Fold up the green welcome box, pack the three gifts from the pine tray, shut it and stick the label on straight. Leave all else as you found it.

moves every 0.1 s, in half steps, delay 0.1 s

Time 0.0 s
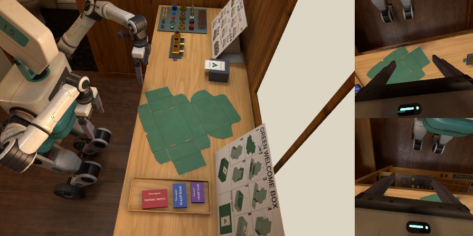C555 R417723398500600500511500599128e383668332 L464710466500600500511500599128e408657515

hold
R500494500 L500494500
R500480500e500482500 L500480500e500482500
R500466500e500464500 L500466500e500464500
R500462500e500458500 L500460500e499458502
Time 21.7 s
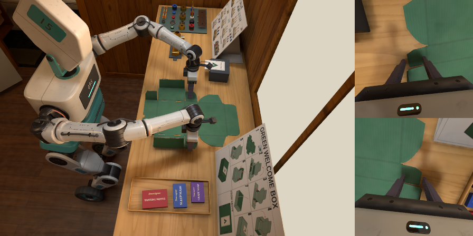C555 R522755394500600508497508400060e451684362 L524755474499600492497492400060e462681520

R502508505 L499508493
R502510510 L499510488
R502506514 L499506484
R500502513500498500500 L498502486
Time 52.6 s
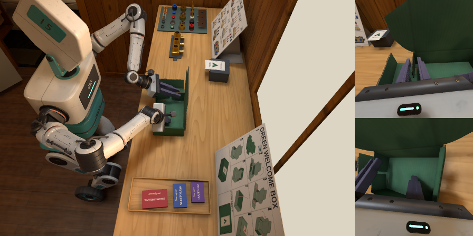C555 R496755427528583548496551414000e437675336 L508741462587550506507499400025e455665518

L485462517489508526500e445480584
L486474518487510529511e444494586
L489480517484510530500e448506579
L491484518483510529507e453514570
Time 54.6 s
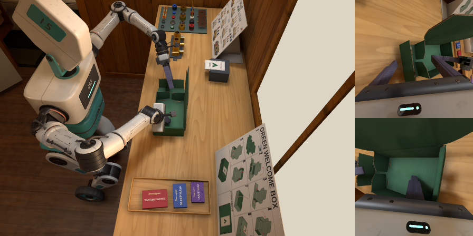C555 R496755427528583548496551414000e437674336 L499744475527574439497437422120e425689566

L500480453
L499474454496500500500
L497464449484500501488
L495462448479500502463
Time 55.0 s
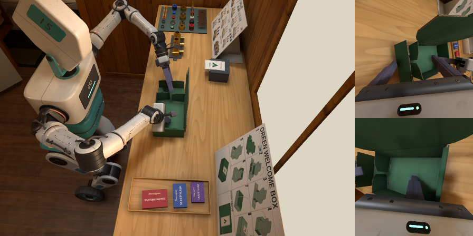C555 R496755426528584547496550414000e437674336 L499740468528575440497438421123e429685563

L496478446481500502500
L495500448483502502463
L496528473486500502500
L496544503490498502484
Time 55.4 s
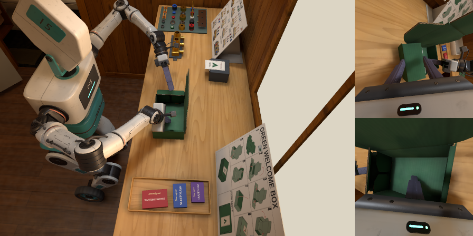C555 R496755426528583547496550414000e437674336 L499732458528567431497429430053e431684561

L497544514
L501530503499500502500
R499510502 L502508496513500497500
L500510496528500499500e524450472
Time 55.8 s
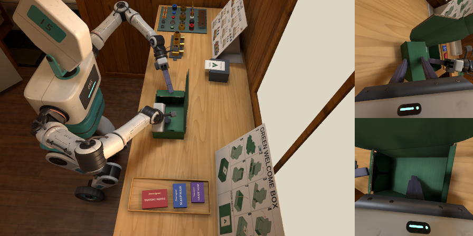C555 R496755427528583547496550414000e437675336 L499738460529566431497428430048e430687563

L501512494537498499500e533438458
L500514496538498497497e531438453
L501514498536498496500e528442449
L503514499536498496500
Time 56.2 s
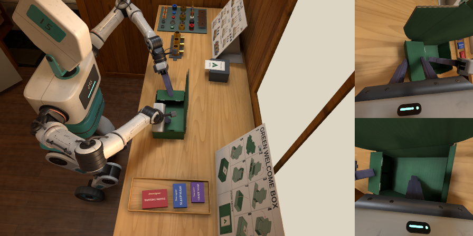C555 R496755427528583547496550414000e437674336 L499740459531581451497449414048e436676555

L502514501536498496494
L502518501537498494503
L503532504539498493500e532464433
L503542508540500492517e536480435
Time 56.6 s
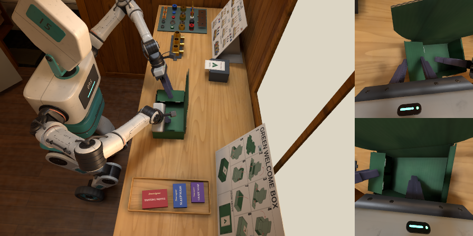C555 R496755427529583547496550414000e437674336 L499741458535589470496469405046e441664543

L502546514545518487500
L502538523550538485518
L502536523552544486500
L502536519554544487500
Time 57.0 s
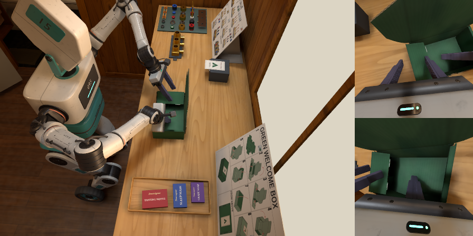C555 R496755427529583547496550414000e437674336 L500740458547587489477500403076e444659534

L503534524558544487500
L505534530558540492500
L503540533544524498500
hold
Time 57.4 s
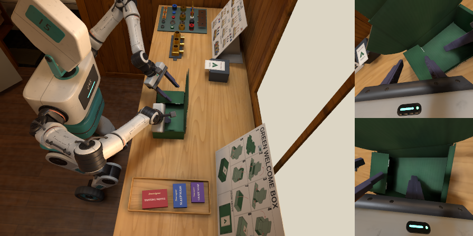C555 R496755427529583548497551414000e437675336 L502737457558581499453532418076e444654526

hold
hold
hold
L499538524515500510500
